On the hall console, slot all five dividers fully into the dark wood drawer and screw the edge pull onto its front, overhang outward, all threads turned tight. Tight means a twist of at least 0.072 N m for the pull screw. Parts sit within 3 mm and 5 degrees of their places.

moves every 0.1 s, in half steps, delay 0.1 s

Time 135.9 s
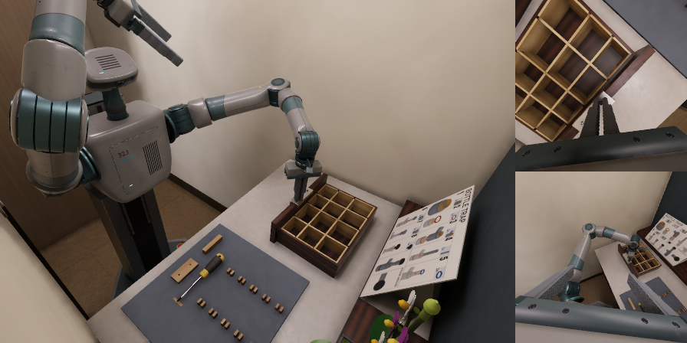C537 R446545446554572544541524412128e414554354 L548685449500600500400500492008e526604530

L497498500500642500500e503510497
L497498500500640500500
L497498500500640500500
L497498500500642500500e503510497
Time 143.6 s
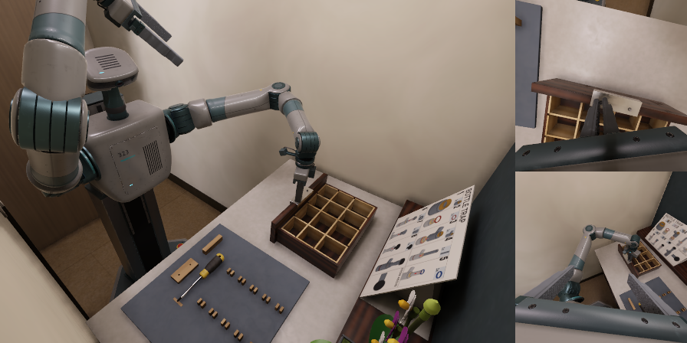C537 R446545446554572544541524412128e414554354 L548685449500600500540500592008e527609531

L497500500500618500500
L497500500500582500500
hold
L497500500500520500500
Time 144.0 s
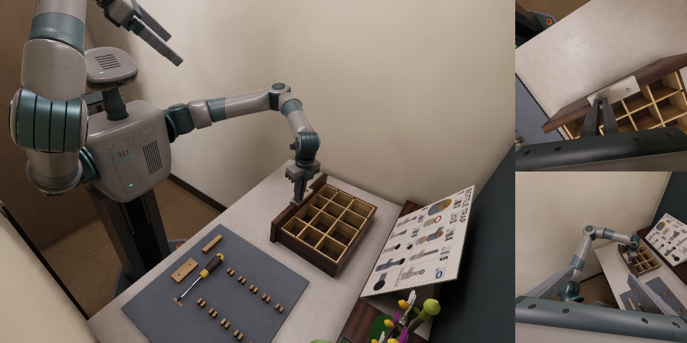C537 R446545446554572544541524412128e414554354 L548685449500600500588500548008e527609531

hold
hold
hold
L497500500500468500510
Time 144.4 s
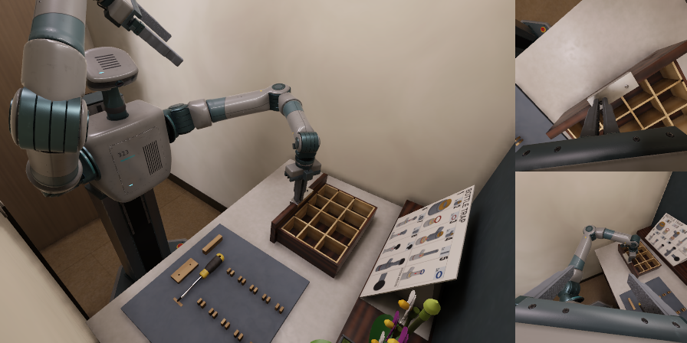C537 R446545446554572544541524412128e415554354 L548685449500600500591500541008e527610531

L497500500500434500507
L497500500500398500500e500494494
L497500500500378500500
L497500500500366500500
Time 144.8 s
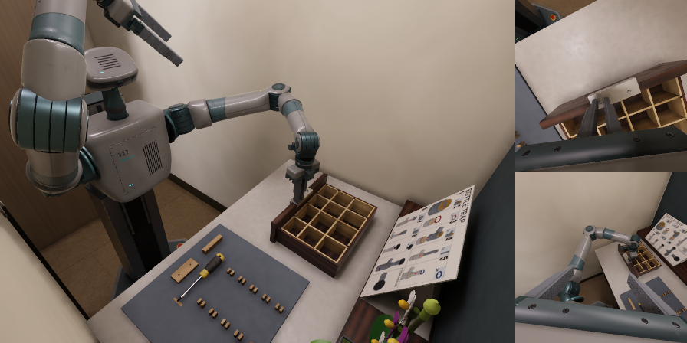C537 R446546446554572544541524412128e415554354 L548685449500600500576500565015e527609531

L497500500500360500500e500492494
L497498500500358500500
L497498500500358500500
L497498500500358500500e500492494
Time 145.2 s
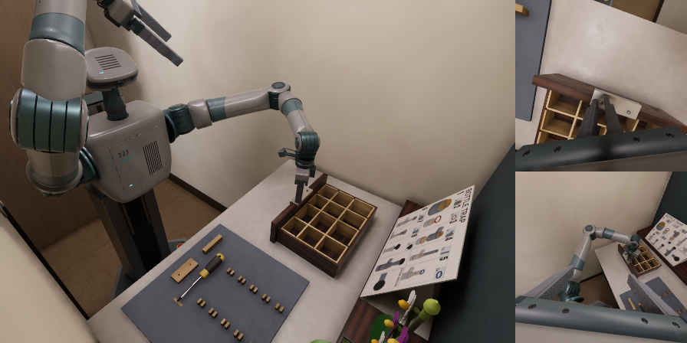C537 R446545446554572544541524412128e414554354 L548685449500600500510500599015e526608531

L497498500500358500500
L499498501500358500500
L497498500500358500500e499488496
L497498500500360500500
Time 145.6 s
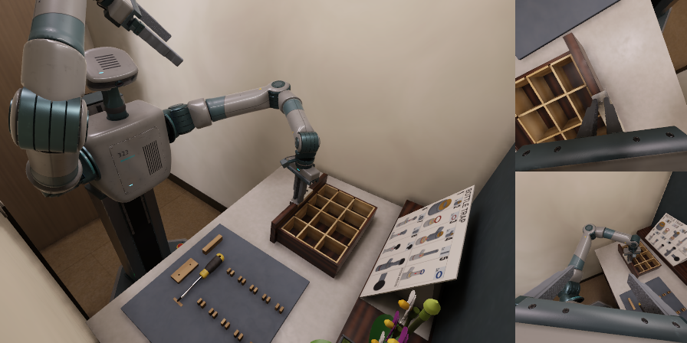C537 R446545446554572544541524412128e415554354 L548685449500600500437500577015e526606531

L497498500500360500500
L497498500500360500500e499486493
L499498501500358500500
L497498500500358500500
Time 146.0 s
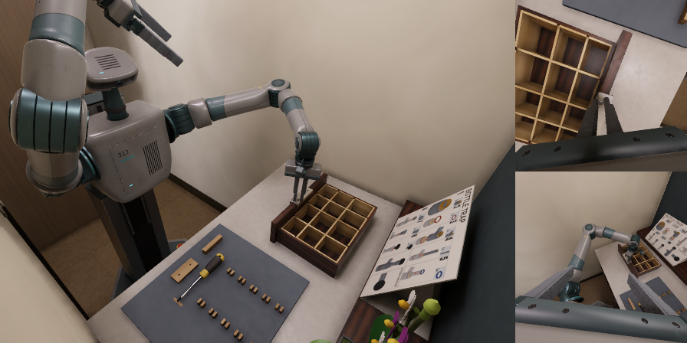C537 R446546446554572544541524412128e414554354 L548685449500600500400500510015e526604530

L497498500500358500500
L497498500501358499500e499486493
L497498500501358499500
L497498500500358500500
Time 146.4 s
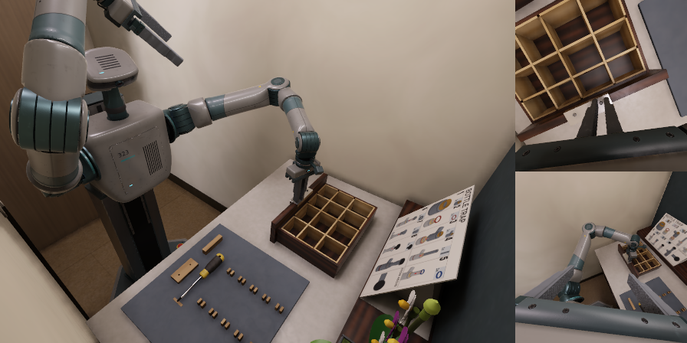C537 R446545446554572544541524412128e414554354 L548685449500600500423500436015e526603530

L497498500500360500500
L497498500500360500500e499488493
L497498500500360500500
L497498500500358500500
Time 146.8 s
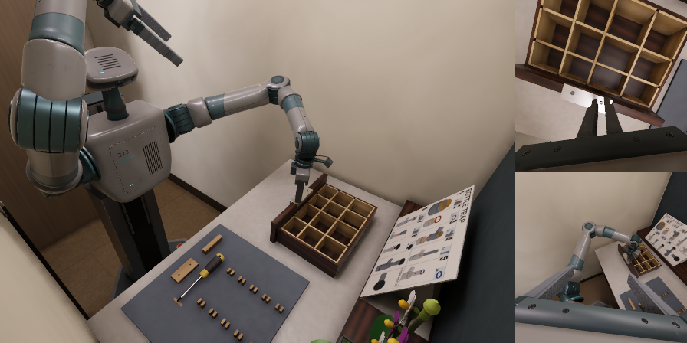C537 R446545446554572544541524412128e414554354 L548685449500600500491500400015e525601530

L496498499500358500500e499484487
L496498499500358500500
L496498499500360500500
L497498500500370500500
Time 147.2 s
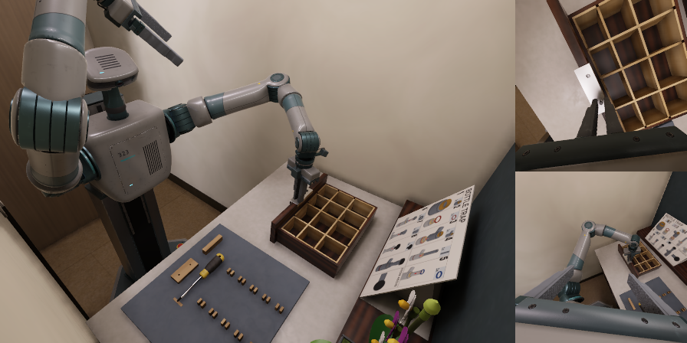C537 R446545446554572544541524412128e415554354 L548685449500600500564500424015e525598529

L497498500500390500485e499486487
L497498500500454500500
L497498500500524500500
L497498500500584500500
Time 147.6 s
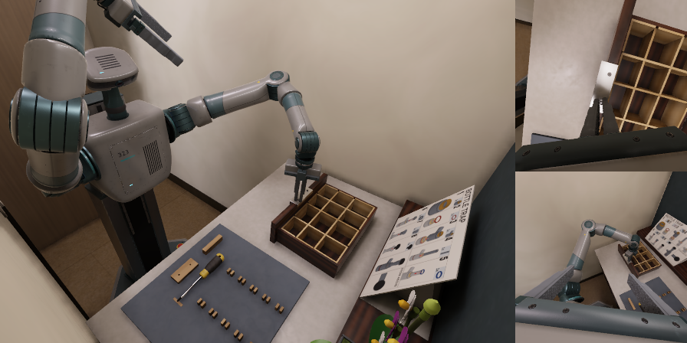C537 R446545446554572544541524412128e415554354 L548685449500600500597500475008e524596528

L497498500500618500500
L497498500500634500500e504516499
L497498500500640500500
L497498500500642500500
